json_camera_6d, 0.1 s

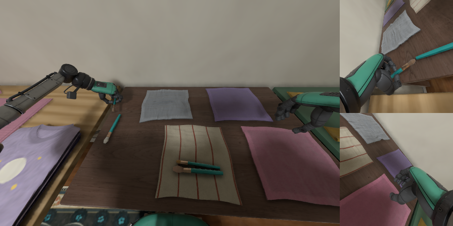R 370 32 353, 4 68 73, -30 -69 66, 35, tips 15 22 124, 21 72 125, 4 72 125, -12 73 122, -28 75 109. L -288 -55 607, 4 57 82, -97 23 -11, 2, tips 18 -34 106, 19 -57 108, 7 -45 65, -10 -42 58, -22 -41 53. Base. Head 3 32. Camera 1194, -3 -68 -73
{"right": {"position": [0.370, 0.032, 0.353], "rotation": [-0.954, 0.244, -0.177, -0.298, -0.688, 0.662], "gripper": 0.035, "thumb": [0.015, 0.022, 0.124], "index": [0.021, 0.072, 0.125], "middle": [0.004, 0.072, 0.125], "ring": [-0.012, 0.073, 0.122], "little": [-0.028, 0.075, 0.109]}, "left": {"position": [-0.288, -0.055, 0.607], "rotation": [0.250, 0.790, -0.560, -0.967, 0.230, -0.108], "gripper": 0.002, "thumb": [0.018, -0.034, 0.106], "index": [0.019, -0.057, 0.108], "middle": [0.007, -0.045, 0.065], "ring": [-0.010, -0.042, 0.058], "little": [-0.022, -0.041, 0.053]}, "base": [0.000, 0.000, 0.000], "head": [0.052, 0.557]}

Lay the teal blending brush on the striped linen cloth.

{"right": {"position": [0.370, 0.032, 0.353], "rotation": [-0.953, 0.244, -0.178, -0.299, -0.687, 0.663], "gripper": 0.036, "thumb": [0.015, 0.022, 0.124], "index": [0.021, 0.073, 0.125], "middle": [0.004, 0.072, 0.125], "ring": [-0.012, 0.073, 0.122], "little": [-0.027, 0.075, 0.109]}, "left": {"position": [-0.287, -0.055, 0.606], "rotation": [0.254, 0.789, -0.559, -0.966, 0.232, -0.112], "gripper": 0.000, "thumb": [0.018, -0.037, 0.104], "index": [0.020, -0.053, 0.106], "middle": [0.007, -0.045, 0.065], "ring": [-0.010, -0.042, 0.058], "little": [-0.021, -0.041, 0.052]}, "base": [0.000, 0.000, 0.000], "head": [0.052, 0.557]}
